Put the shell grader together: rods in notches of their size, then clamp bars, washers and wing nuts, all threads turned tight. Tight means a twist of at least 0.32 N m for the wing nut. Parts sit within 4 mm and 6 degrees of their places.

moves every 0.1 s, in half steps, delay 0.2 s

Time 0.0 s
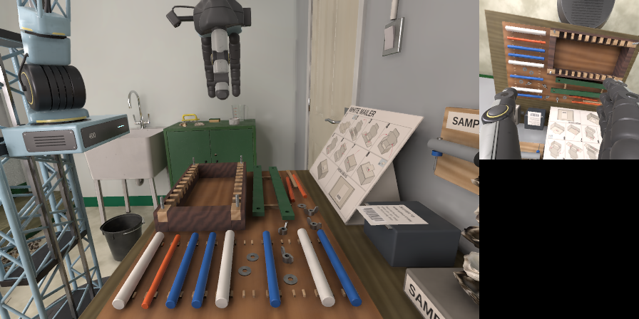C516 R491499391501600500497500600152t500408676i530590678m500590678r470590678e395376425

hold
R500500500500502500500t500503500i500497500m500497500r500497500
R502500498500506500500t500507500i500493500m500493500r500493500
R504502496500512500500t500510500i500490500m500490500r500490500
R507504493500518500500t500510499i500490499m500490499r500490499
R509506491500522500500t500509499i500490499m500490499r500490499
R511508487500524500500t500507500i500490500m500490500r500490500
R512512485500524500500t500507500i500490500m500490500r500490500
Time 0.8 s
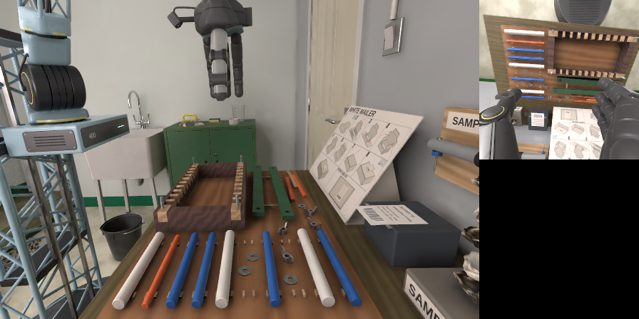C516 R492499390501600500505500600138t500418676i530579678m500579678r470579678e396376425

R512516485502524500500t500507500i500489500m500489500r500489500
R514518484502526500500t500507500i500489500m500489500r500489500
R516522480500526500500t500508499i500489500m500489500r500489500
R518526480500526500500t500508499i500489500m500489500r500489500
R520528480500524500500t500509499i500489500m500489500r500489500
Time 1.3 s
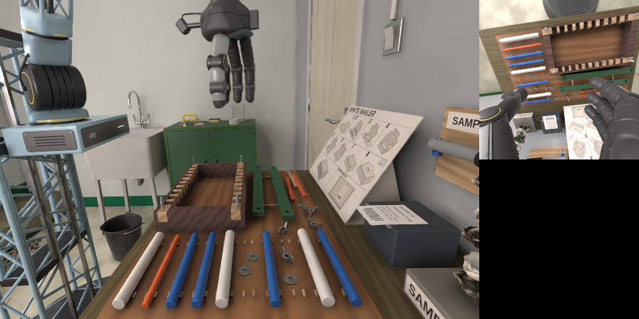C516 R495503386501600501526499596111t500429676i530563678m500563678r470563678e400378422

R518530478500524500500t500509500i500488500m500488500r500488500
R520532476500524498500t500510500i500488500m500488500r500488500
R522536476500526498500t500511500i500488500m500488500r500488500
R522536476500526498500t500510500i500489500m500489500r500489500
R522538476500524500500t500510500i500489500m500489500r500489500
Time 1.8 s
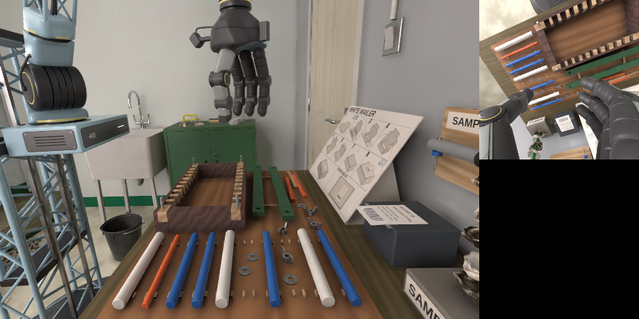C516 R500510381501600501547499588082t500441676i530546678m500546678r470546678e408383418

R523538473500524500500t500511500i500488500m500488500r500488500
R523542471500526500500t500512500i500488500m500488500r500488500
R525542471500526498500t500512500i500490500m500490500r500490500
R523542473500524498500t500512500i500495500m500495500r500495500
R523542473500524498500t500512500i500497500m500497500r500497500
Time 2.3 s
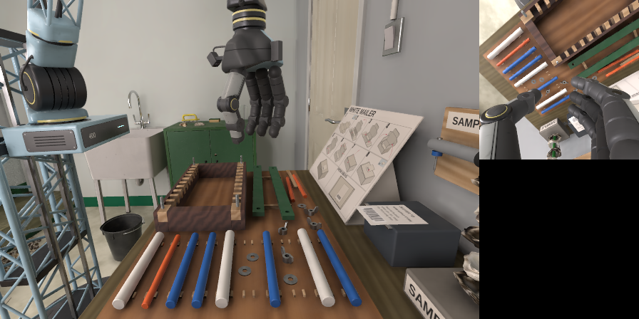C516 R506520374501600501566499575049t500456676i530528678m500528678r470528678e417389413

R525544473500526498500t500512500
R525544471500526500500t500501500
R523542471500524500500t500507498i500495499m500495499r500495499
R523542473500524498500t500502500i500499500m500499500r500499500
R523540473498526498500t500504500
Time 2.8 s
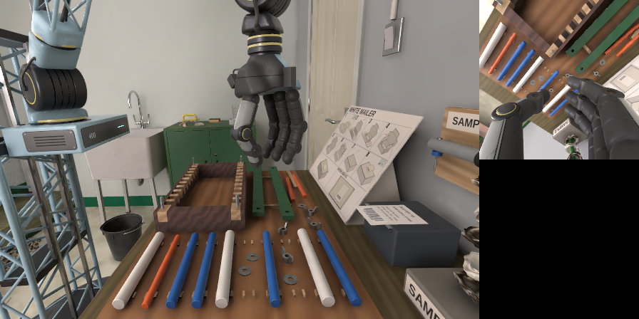C516 R513531367502600501581498558028t500471676i530522678m500522678r470522678e427397409

R523540473498526498500t500503500
R523540473500524500500t500507498i500497499m500497499r500497499
R521538474500524498500t500515494i500492497m500492497r500492497
R522536476500526498500t500500501i500501500m500501500r500501500
R522534478500526498500
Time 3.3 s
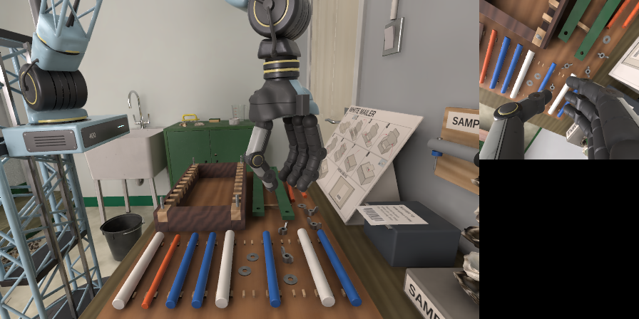C516 R518541361502600501591498540023t500475675i530521678m500521678r470521678e435406405

R520534478500524500500
R520532478500524500500
R518526480500526498500
R516524480498526498500
R516520480498522498500
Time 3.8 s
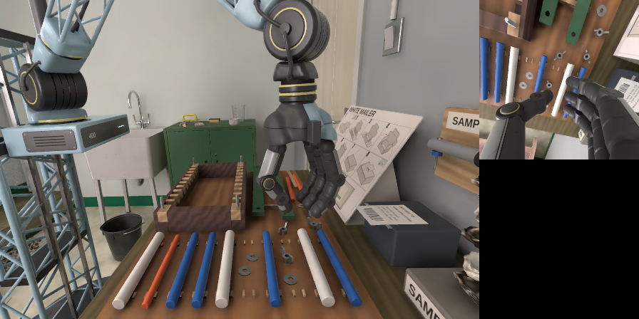C516 R525550354503600501598497517021t500477676i530521678m500521678r470521678e443414402

R514520484500518500500
R513516487500514500500
R511512487
R509508491500504498500
R507504493
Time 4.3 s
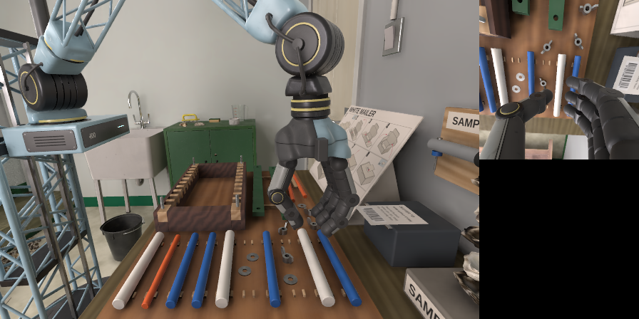C516 R529556349503600500600497498022t500476676i530521678m500521678r470521678e448421401

R502502496
hold
hold
R500500500
hold
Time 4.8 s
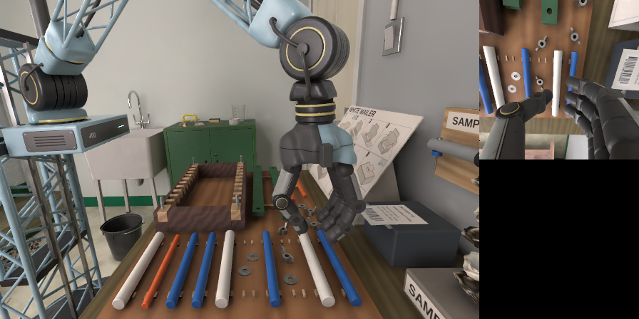C516 R530557348504600500600496497022t500476676i530521678m500521678r470521678e448422400

R500508502
R498520502
R496536502
R494550503
R496552502
R498548502498500500500
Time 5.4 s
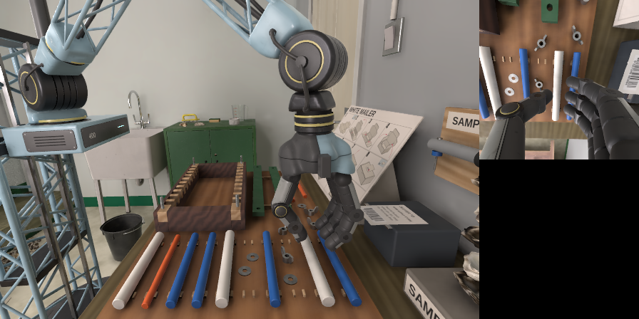C516 R530562348504600500600496497022t500476676i530521678m500521678r470521678e449424400

R500536500
R500522500
R500510500
hold
hold
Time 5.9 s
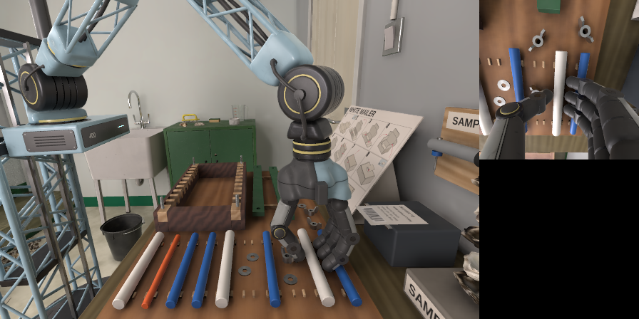C516 R529572348504600499600496497021t500476676i530521678m500521678r470521678e453430398

Rt500502500i500499500m500499500r500499500
Rt500505500i500496500m500496500r500496500
hold
Ri500496500m500496500r500496500
Rt500501500i500501500m500501500r500501500
Rt500503499i500499500m500499500r500499500
Rt500507497i500497499m500497499r500497499
Rt500509496i500495498m500495498r500495498
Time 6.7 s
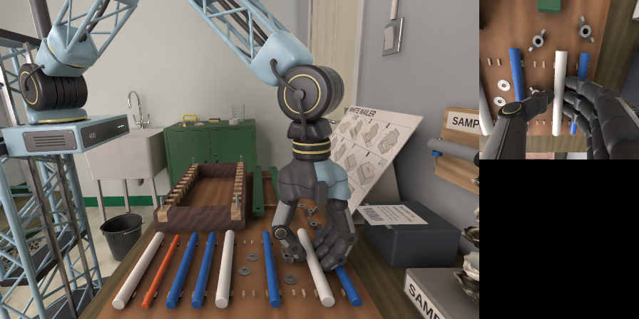C516 R529572348504600499600496497016t500479676i530518678m500518678r470518678e453430399

hold
R500502500i500495498
Rr500496499
Rt500508498
hold
R500500500
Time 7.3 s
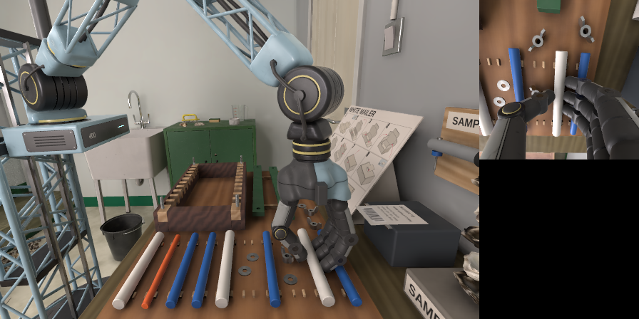C516 R529572348504600499600496497014t500481675i530518677m500518677r470518677e453430398

R500494500
R500486500
R496468502500496502500
R491452507501486506500
R480446518499470512500
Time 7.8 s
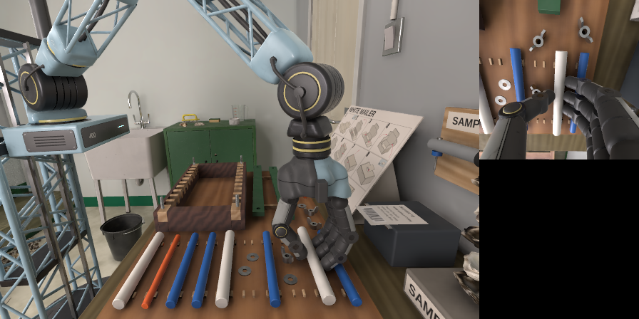C516 R529570348504600499600496497014t500481675i530518677m500518677r470518678e452429399

R465450530498454518500
R447450546495442525500
R430448558493436529500
R417444569489434527500
R408444576487434526500
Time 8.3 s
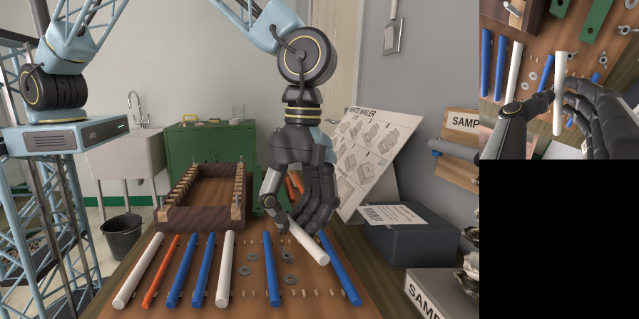C516 R520557355490599495594511532014t500481676i530518677m500518677r470518678e449420404

R402444581482434524500
R398450583480434524500
R398462583478434522500
R402476579476434519500
R415494567475440515500
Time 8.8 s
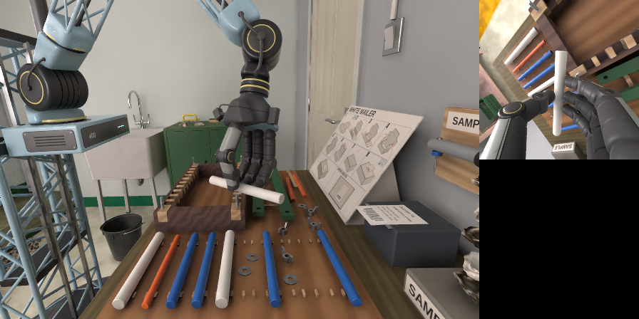C516 R496544374480594471558535574014t500481676i530518677m500518677r470518678e437399425

R430510558477446510500
R443528546479452508500
R452544537483458506500
R463550530486468503500
R476546519492480501500
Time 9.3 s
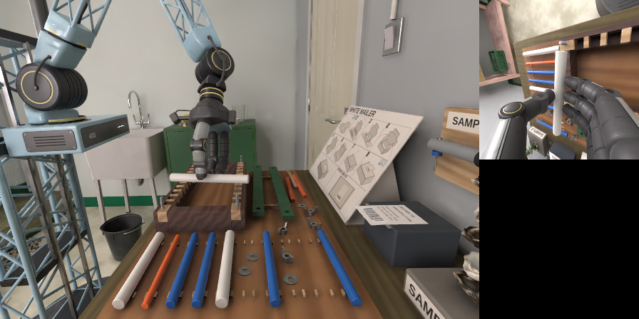C516 R477546388493584446514554583014t500481676i530518677m500518677r470518678e428389447

R487532509496490500500
hold
R498504502
hold
R500500500
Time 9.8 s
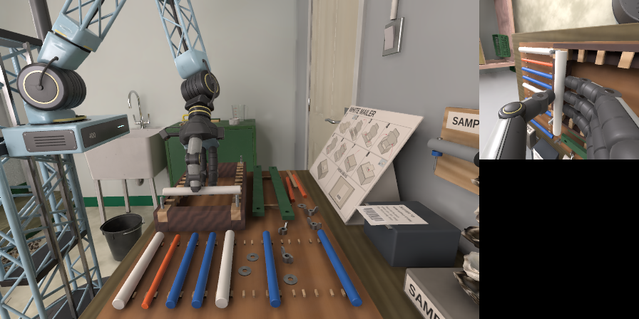C516 R473554391499581441503559581014t500481676i530518677m500518677r470518678e434393458

R502502500
R500508502
R498518504
R496526504500500498500
R496530504
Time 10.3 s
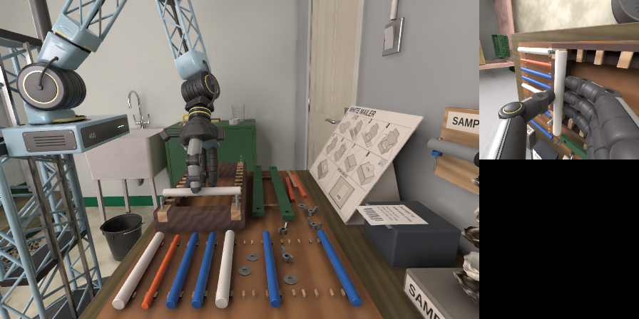C516 R472555392499581441503559581014t500481676i530518677m500518677r470518678e435394458

R498528504
R500524502
R500518500
R498512500
hold
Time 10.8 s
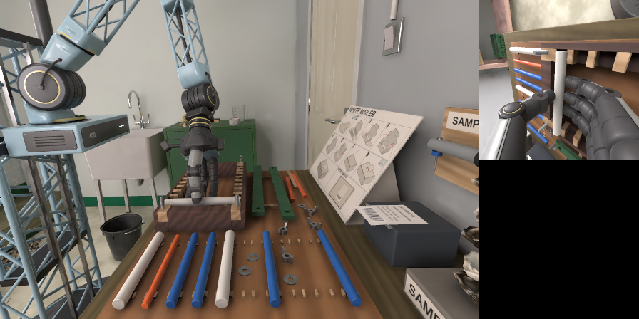C516 R472562392500581441504559581014t500481676i530518677m500518677r470518678e441399462

R500500500
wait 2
Rt500505498i500497499m500497499r500497499
Rt500501500i500499500m500499500r500499500
Rt500499500i500501500m500501500r500501500
hold
Rt500499500i500501500m500501500r500501500
Rt500498500i500501500m500501500r500502500
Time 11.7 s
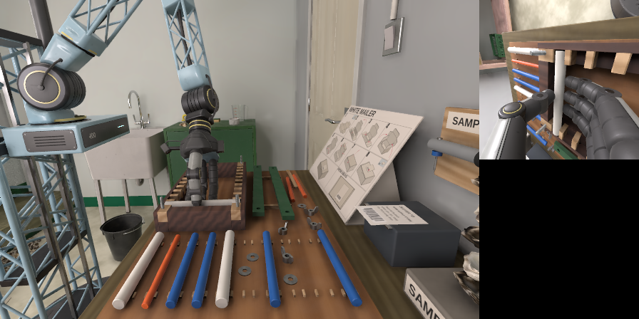C516 R472564393500581441504559581015t500480676i530518678m500518678r470518678e442400463

Ri500502500m500502500
Rt500497500m500501500
Ri500501500m500501500
Rt500498500m500501500r500501500
Ri500501500
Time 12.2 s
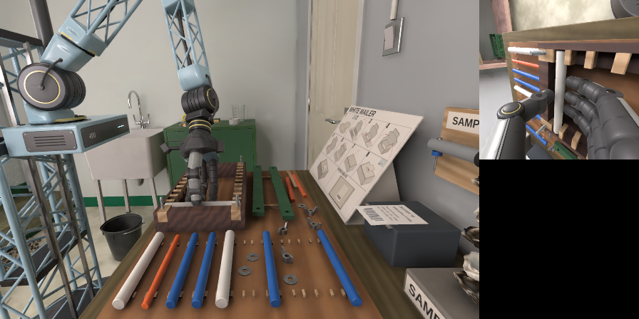C516 R472564392500581441504559581019t500478676i530521678m500520678r470521678e442400463

hold
Rm500501500
hold
R500496502
R501488508500502500500
R503476514502506500500
R506458519506518499500
R508448517512530499500
R513446507518544496500i500499500m500499500r500499500
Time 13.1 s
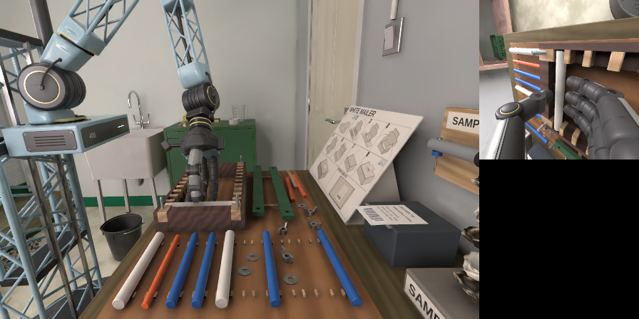C516 R472561394499581442505558581022t500476676i530522678m500522678r470521678e440398462

R517452494520552496500
R523464473521558494500
R525478453523562491500
R527494429523566488500
R529508412522568484500
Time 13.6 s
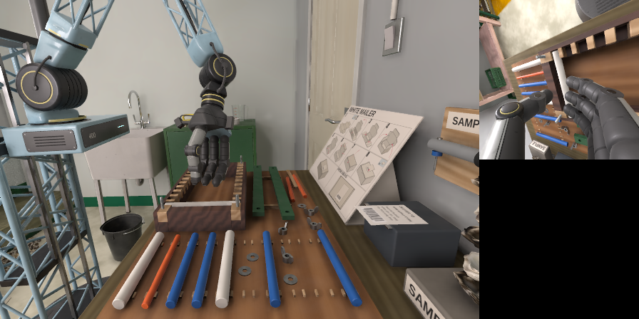C516 R476549395483588457538547580021t500476676i530521678m500521678r470521678e430390445

R529520398520570480500
R529528392518570478500
R527534391514568476500
R527538393509568475500t500501500
R524538401507564475500
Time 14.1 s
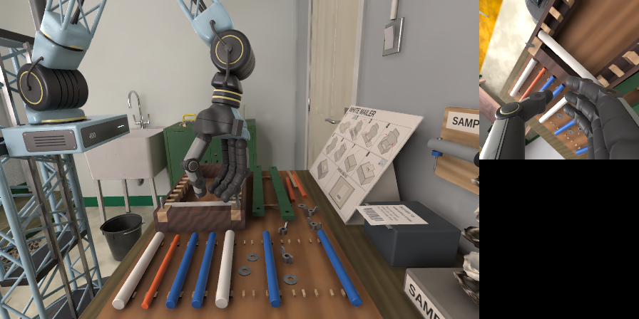C516 R483551374479597486583525550021t500476676i530521678m500521678r470521678e433397421

R519534412504558477500
R513526434502544482500
R509518457501528488500
R506510477499514492500
hold
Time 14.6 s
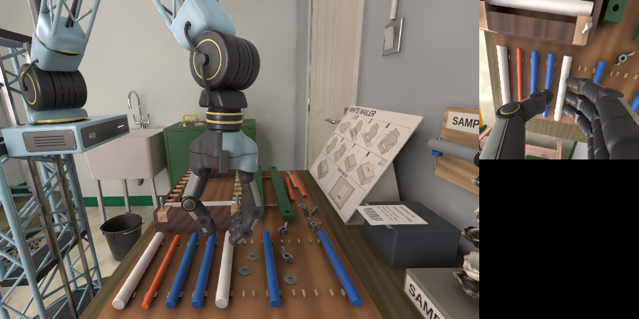C516 R490560351494600500600506502020t500477676i530521678m500521678r470521678e434406402

hold
hold
R500516498t500499500i500501500r500501500
R502532496
R502548496
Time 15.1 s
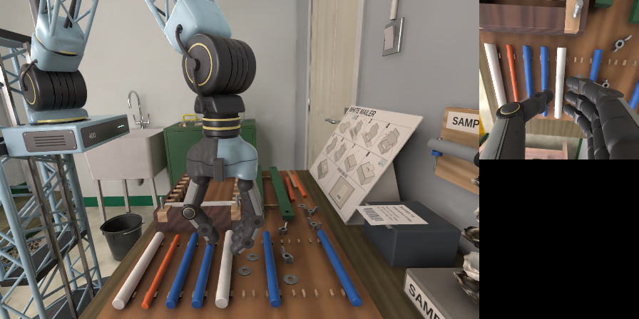C516 R490561348497600500600503496020t500477676i530521678m500521678r470521678e434407400

R502550496
R498540500
R500524500
R500510500
R498506500
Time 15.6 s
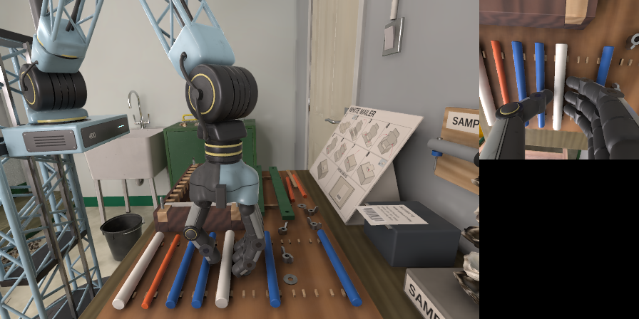C516 R491571347497600500600503496021t500477675i530522678m500521678r470521678e438413396

Rt500498501
Rt500501501i500497500m500497500r500497500
Rt500503500i500496500m500496500r500496500
Rt500504500
R498504500500500502500t500501500i500496500m500496500r500496500
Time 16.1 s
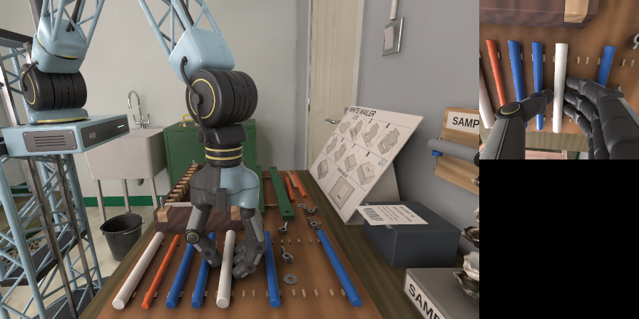C516 R491572347498600499600502496018t500478675i530520678m500520678r470520678e438414396

Ri500501500m500501500r500501500
Rt500503499i500499500m500499500r500499500
Rt500508497i500498499m500497499r500498499
Rt500510497i500496499m500496499r500496499
hold
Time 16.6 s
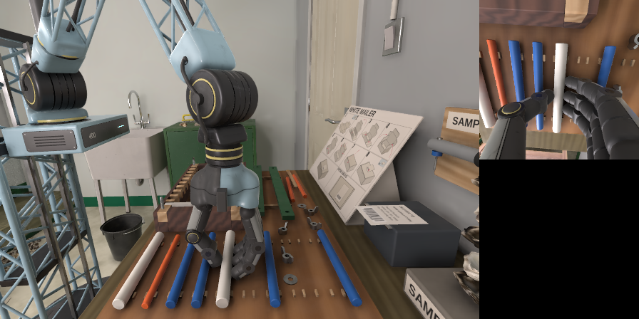C516 R491572347497600499600503496016t500479676i530519678m500518678r470518678e438414396

Rt500508497i500495499m500495499r500495499
hold
hold
R498498500
R498486502500498502500
R497460506501488506500
